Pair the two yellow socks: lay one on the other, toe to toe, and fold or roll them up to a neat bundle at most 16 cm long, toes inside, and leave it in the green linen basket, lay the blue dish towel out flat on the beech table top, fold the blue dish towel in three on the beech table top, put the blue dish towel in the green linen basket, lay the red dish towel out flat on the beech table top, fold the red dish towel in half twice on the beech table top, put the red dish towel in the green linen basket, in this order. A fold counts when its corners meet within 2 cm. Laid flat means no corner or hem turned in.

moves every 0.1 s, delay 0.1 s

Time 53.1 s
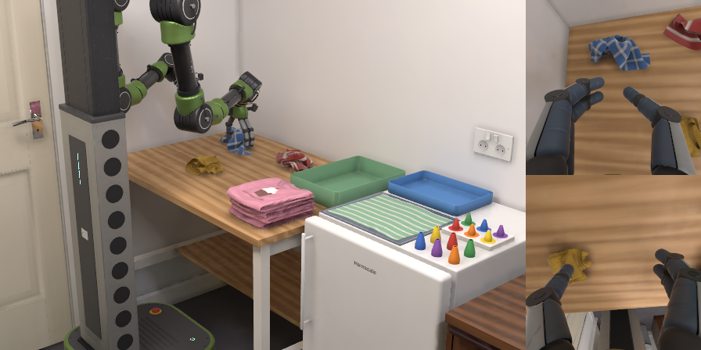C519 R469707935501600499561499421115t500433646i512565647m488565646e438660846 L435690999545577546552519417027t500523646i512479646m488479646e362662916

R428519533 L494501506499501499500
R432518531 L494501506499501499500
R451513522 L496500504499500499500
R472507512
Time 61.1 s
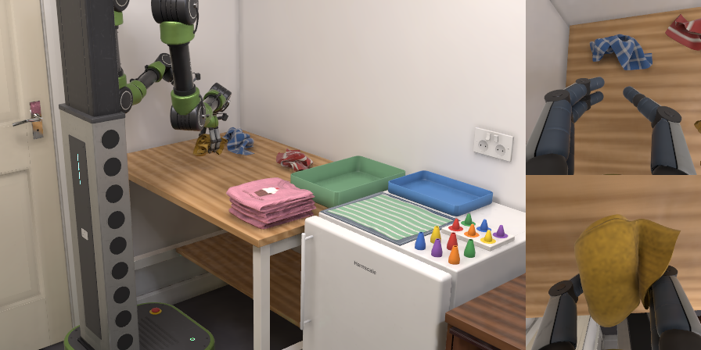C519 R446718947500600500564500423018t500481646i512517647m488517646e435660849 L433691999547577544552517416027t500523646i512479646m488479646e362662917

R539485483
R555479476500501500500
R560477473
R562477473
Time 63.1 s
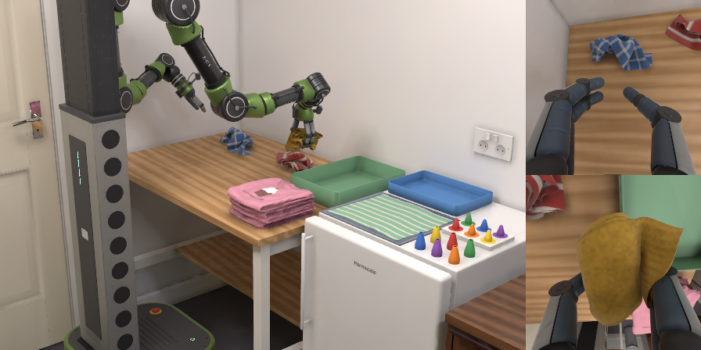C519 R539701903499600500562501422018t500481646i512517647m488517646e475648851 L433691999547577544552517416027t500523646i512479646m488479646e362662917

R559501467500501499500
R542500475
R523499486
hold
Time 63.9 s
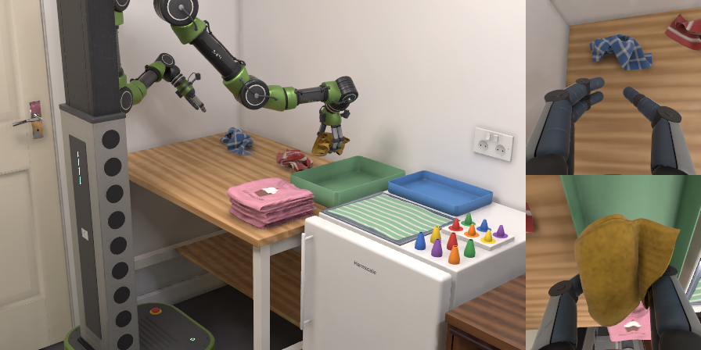C519 R558702893500600500562500421018t500481646i512517647m488517646e487640850 L433691999547577544552517416027t500523646i512479646m488479646e362662917

hold
R499500500
R498500500
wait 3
R500516500504500494500
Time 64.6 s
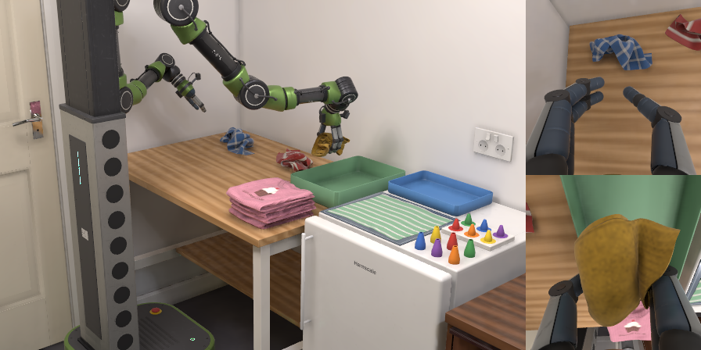C519 R557702893500600500562500421018t500481646i512517647m488517646e487640850 L433691999547577544552517416027t500523646i512479646m488479646e362662917

R501533501509500488500
R502547502513500483500
R503550503515499481500
R504547504514499482500
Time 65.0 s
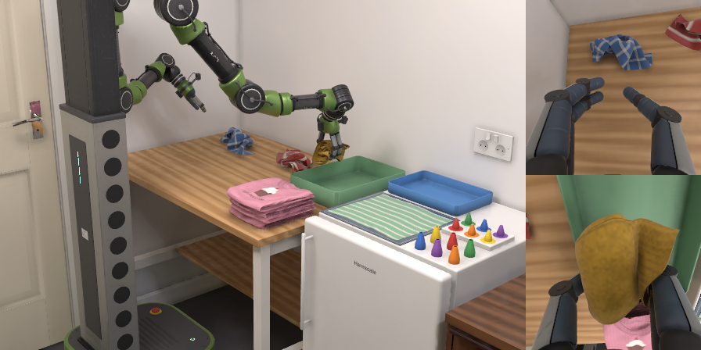C519 R559714895514598511562500422018t500481646i512517647m488517646e480646847 L433691999547577544552517416027t500523646i512479646m488479646e362662917

R506543504512500484500
R507537505510500487500
R508533506509500489500
R509530507508500490500
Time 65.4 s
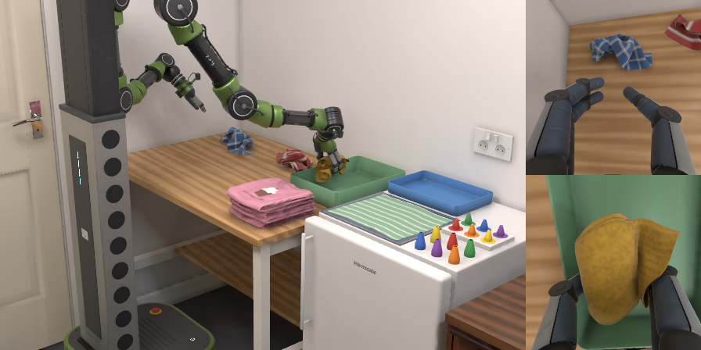C519 R561726896528593522562500422018t500481646i512517647m488517646e478648845 L433691999547577544552517416027t500523646i512479646m488479646e362662917

R508527507507500491500
R505519504505500493500
hold
hold
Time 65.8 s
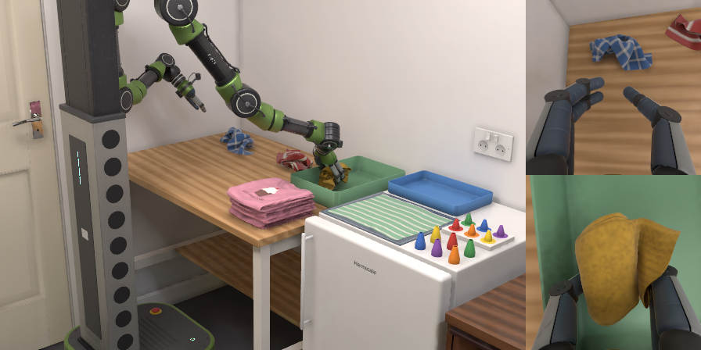C519 R564734899536589529563500422018t500481646i512517647m488517646e481646846 L433691999547577544552517416027t500523646i512479646m488479646e362662917

R499500500
hold
hold
hold
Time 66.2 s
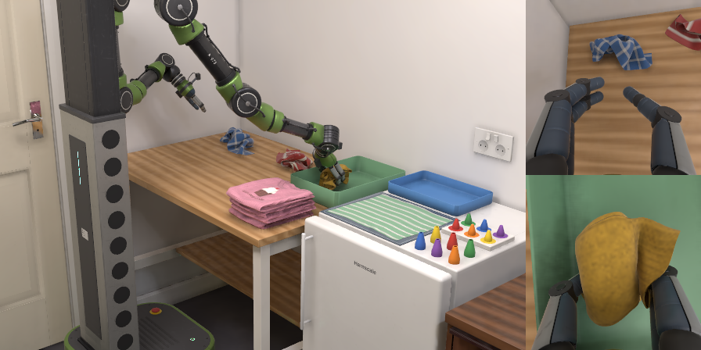C519 R564735899537588529562500422018t500481646i512517647m488517646e481646846 L433691999547577544552517416027t500523646i512479646m488479646e362662917

hold
Rt500496500i500504500m500504501
Rt500486500i500515500m500515501
Rt500479500i500522500m500523500
Rt500481499i500520499m500521499
Ri500513499m500513499
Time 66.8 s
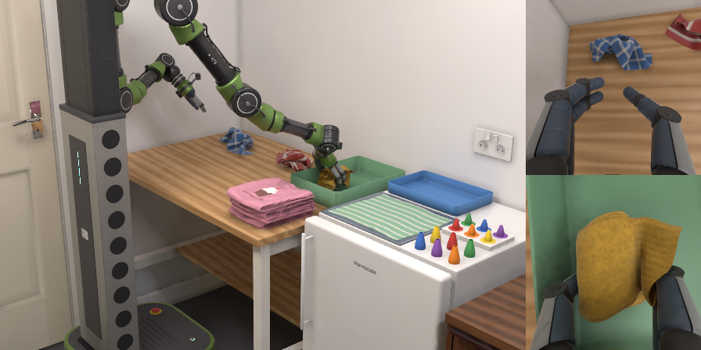C519 R564735899537588529562500422048t500466646i512532647m488532647e481646846 L433691999547577544552517416027t500523646i512479646m488479646e362662917

hold
Rt500498500
Ri500501500
hold
hold
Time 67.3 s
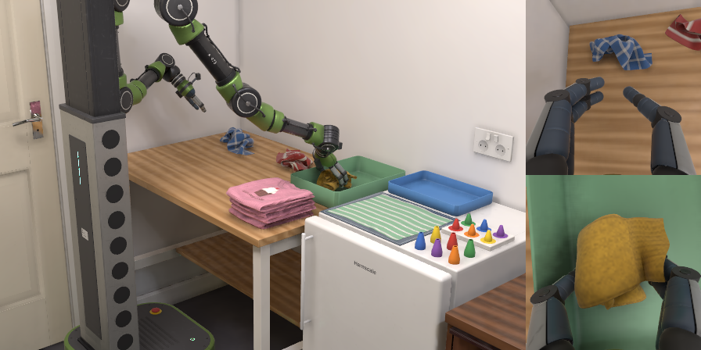C519 R564735899537588529562500422065t500458645i512541646m488540646e481646846 L433691999547577544552517416027t500523646i512479646m488479646e362662917

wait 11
R499498499
R495488496
R490476492
R486466489
R484461488
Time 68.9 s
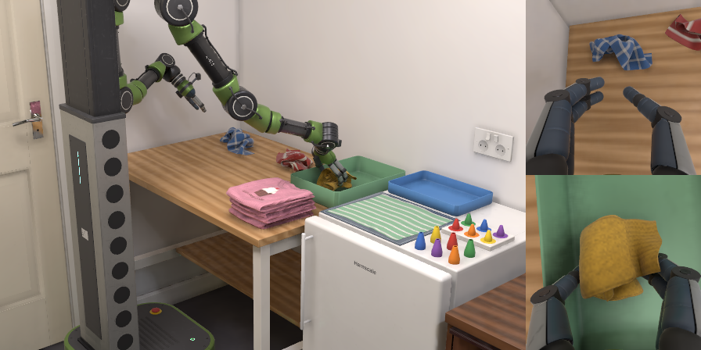C519 R561728896537588529562500422065t500458645i512541646m488540646e474650843 L433691999547577544552517416027t500523646i512479646m488479646e362662917

R486461490497500503500
R490462493494500507500
R495465497491500512500
R498467499488501516500
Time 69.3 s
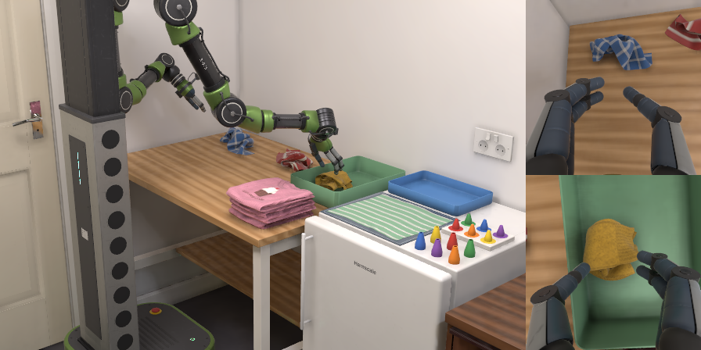C519 R558717894532592525562500422065t500458645i512541646m488540646e470652842 L433691999547577544552517416027t500523646i512479646m488479646e362662917

R500468500486501518500
R501468501485500519500
R501468502485500519500
R501469502485500519500
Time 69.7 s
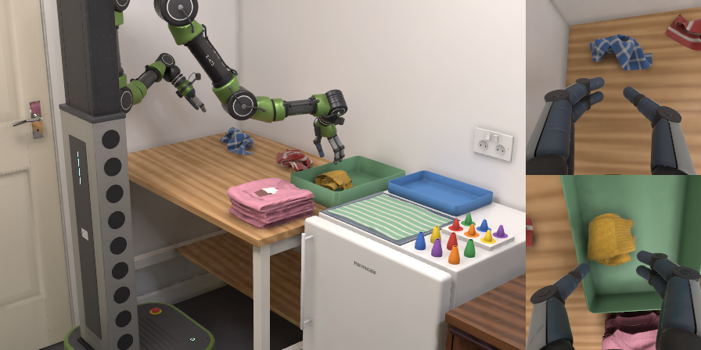C519 R558708894512599510562500422065t500458645i512541646m488540646e480646847 L433691999547577544552517416027t500523646i512479646m488479646e362662917

R501476501488500514500
hold
R499493500497500504500
hold
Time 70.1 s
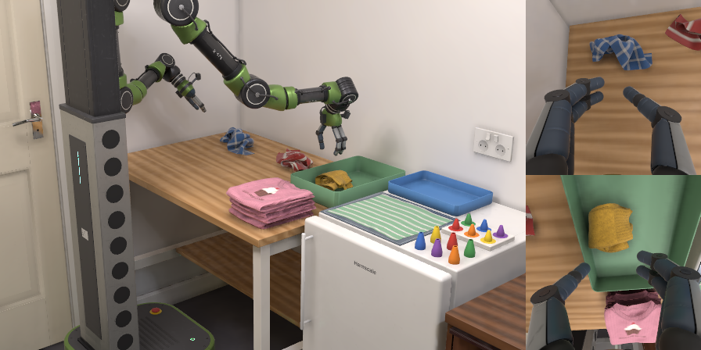C519 R558702894500600500562500422065t500458645i512541646m488540646e488639851 L433691999547577544552517416027t500523646i512479646m488479646e362662917

hold
hold
R484497495504500494500t500508500i500492500m500492500 L517511498497499501500t500507500i500492500m500492500
R468494491508500489500t500512500i500488500m500488500 L535523496493498502500t500515500i500484500m500484500
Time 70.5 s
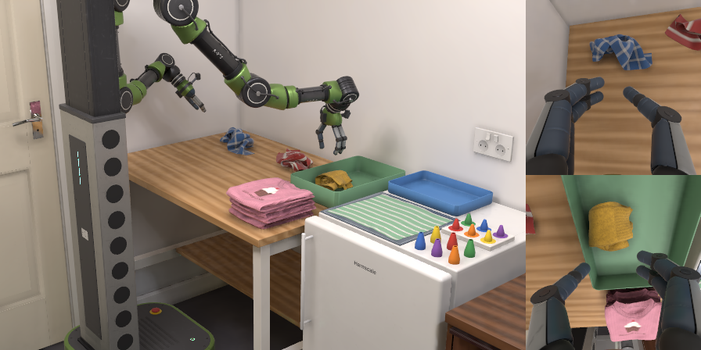C519 R558702894501600500562500422064t500459646i512540646m488540647e487640851 L434692999546577544552516416028t500524646i512478646m488478646e362662917

R454492487512500485500t500512500i500488500m500488500 L550533494491497503500
R448490485513500484500t500512500i500488500m500488500 L555536492489496504500
R445490484514500483500t500505500i500496500m500497500 L557538492489496504500
R445490484514500483500t500508498i500494499m500494499 L558538492489495504500
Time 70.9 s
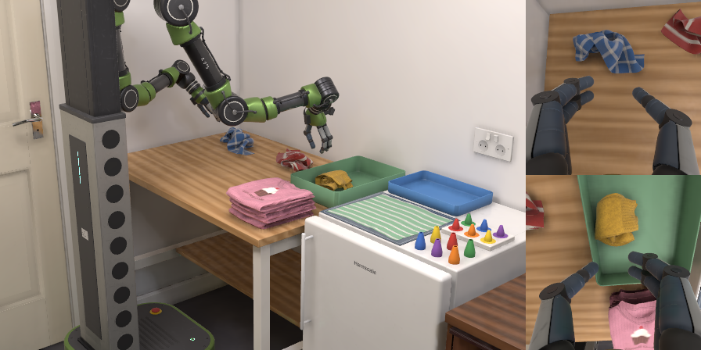C519 R543699891518597514562500421036t500473646i512526646m488526647e463655841 L451703999541584536555509417056t500537646i512464646m488464646e368661926

R445490485514501483500t500503500i500498500m500498500 L559539492489495504500t500501500
R447490485513500483500t500504500i500496500m500495500 L557537492489496504500
R460492489510500487500i500496501 L543527494492497503500
Rt500511497i500491498m500491498 L524515496
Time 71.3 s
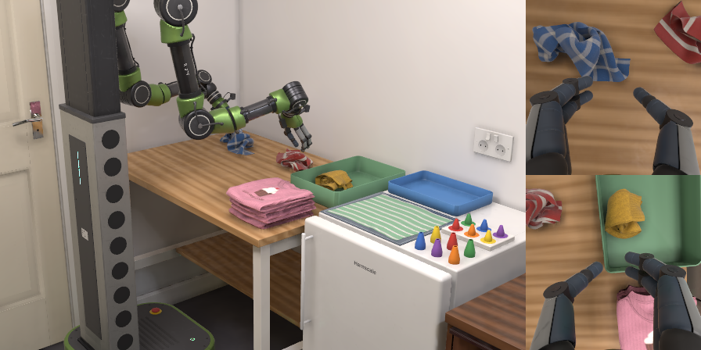C519 R527696886535590527562500421028t500477645i512523646m488523646e438662832 L469715999535589528558503419057t500538646i512463646m488463646e379659935

R490497497t500501500i500498500m500498500
hold
hold
hold
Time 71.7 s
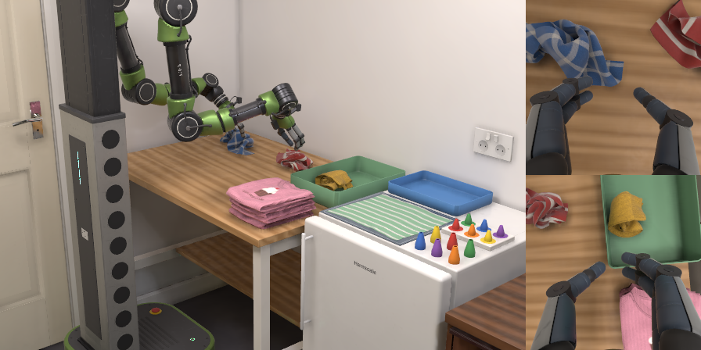C519 R525696886537588529562500421025t500478645i512521646m488520646e434662831 L471717999535590527559501419057t500538646i512463646m488463646e381658936

hold
hold
Rm500501500 L499499500
L499499501
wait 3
L505503504493498508500
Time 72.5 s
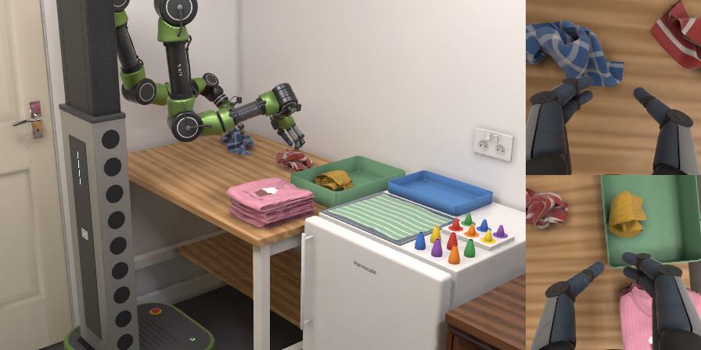C519 R525696886537588529562500421025t500478645i512521646m488521646e434662831 L471717999535590527559501419057t500538646i512463646m488463646e381658937

L511508508486497516500
L516511512481496522500
L516513513480495524500
L514515512484495520500
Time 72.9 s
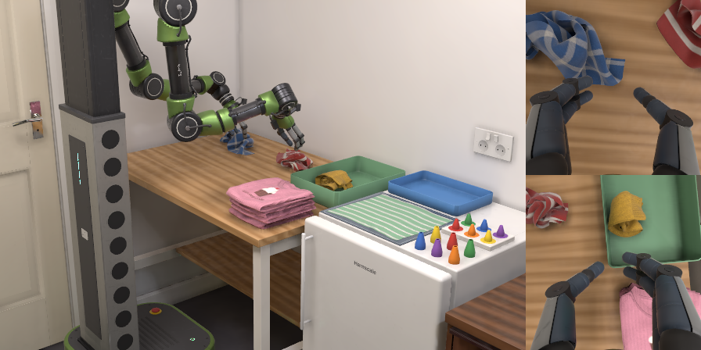C519 R525696886537588529562500421025t500478645i512521646m488521646e434662831 L474720999519597514561500421058t500538646i512463646m488463646e395650950

L510519508490496515500
L505524503497498507500
L500529500503499501500
L498533498506500497500
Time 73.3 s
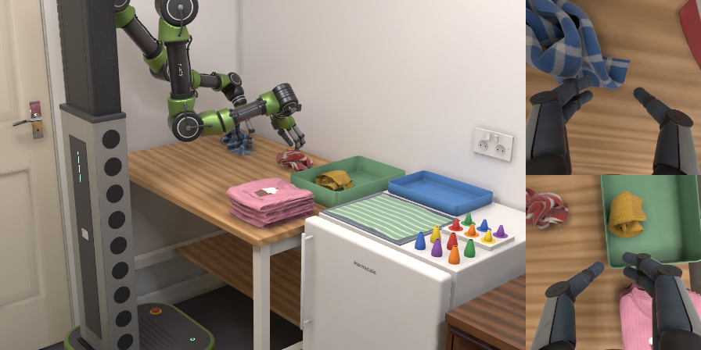C519 R525696886537588529562500421025t500478645i512521646m488521646e434662831 L478727999503600504564501423058t500538646i512463646m488463646e407639960

L498533498507500495500
L499524499506500496500
hold
hold
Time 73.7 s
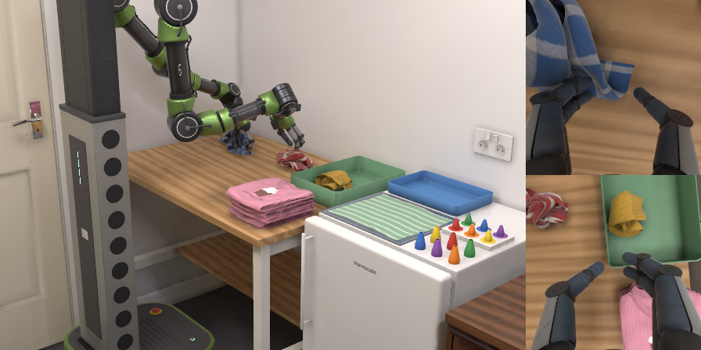C519 R525696886537588529562500421025t500478645i512521646m488521646e434662831 L478737999507599511565504424058t500538646i512463646m488463646e407638960

hold
hold
hold
hold
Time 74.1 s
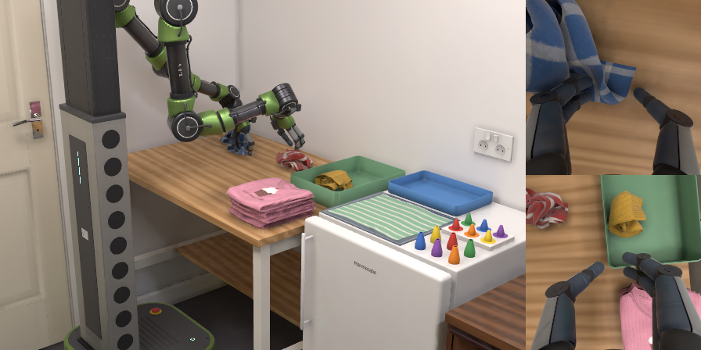C519 R525696886537588529562500421025t500478645i512521646m488521646e434662831 L478738999507599512565504424058t500538646i512463646m488463646e407639959

hold
Lt500496500i500504500m500504500
Lt500495500i500505500m500505500
Lt500495500
Lt500495500i500505500m500505500
L499499499t500495500i500505500m500505500
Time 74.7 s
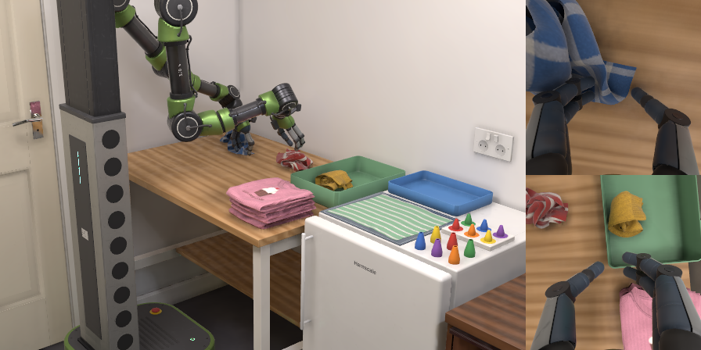C519 R525696886537588529562500421025t500478645i512521646m488521646e434662831 L478738999507599512565504424049t500533646i512467647m488467646e407639959

Lt500494500i500505500m500505500
Lt500494500i500505500m500505500
Lt500494500i500505500m500505500
Lt500494500i500505500m500505500
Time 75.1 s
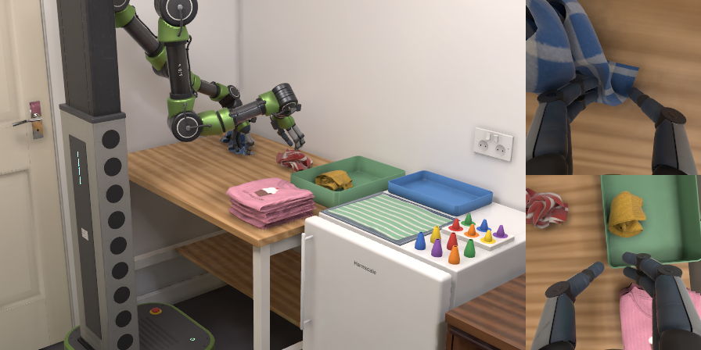C519 R525696886537588529562500421025t500478645i512521646m488521646e434662831 L478738999507599512565504424037t500527646i512473647m488473646e407638960

Lt500494500i500505500m500505500
Lt500494500i500505500m500505500
Lt500494500i500505500m500505500
Lt500494500i500505500m500505500
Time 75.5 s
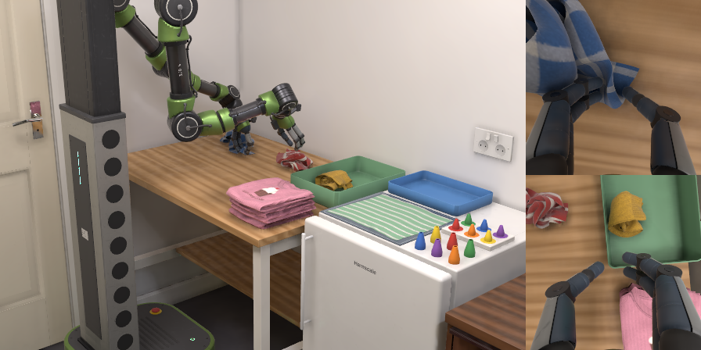C519 R525696886537588529562500421025t500478645i512521646m488521646e434662831 L478738999507599512565504424025t500520646i512478647m488478646e407638960

Lt500494500i500505500m500505500
Lt500494500i500505500m500505500
Lt500494500i500505500m500505500
Lt500494500i500505500m500505500
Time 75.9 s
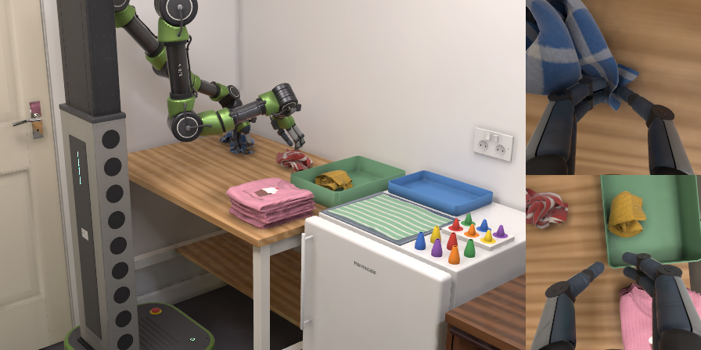C519 R525696886537588529562500421025t500478645i512521646m488521646e434662831 L478738999507599512565504424012t500513646i512484647m488484646e407638960

Lt500494500i500505500m500505500
Lt500494500i500505500m500505500
Lt500494500i500505500m500505500
Lt500494499i500506500m500505500
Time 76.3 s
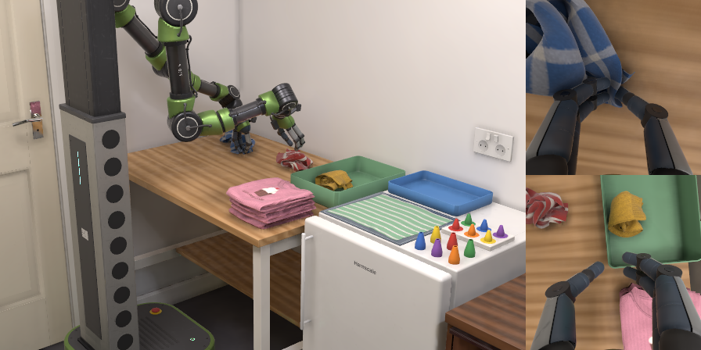C519 R525696886537588529562500421025t500478645i512521646m488521646e434662831 L478738999507599512565504424001t500507646i512488647m488489647e407638960

Li500506500m500506500
Lt500497499i500507499m500507499
Li500508499m500507499
Li500504499m500506499
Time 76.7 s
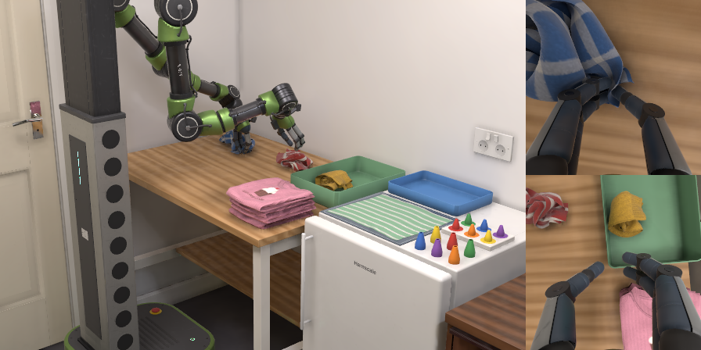C519 R525696886537588529562500421025t500478645i512521646m488521646e434662831 L478738999507599512565504424000t500506647i512490648m488491648e407639960

Lt500484492i500513494m500512494
Lt500472483i500522488m500521488
Lt500464475i500529483m500528483
hold
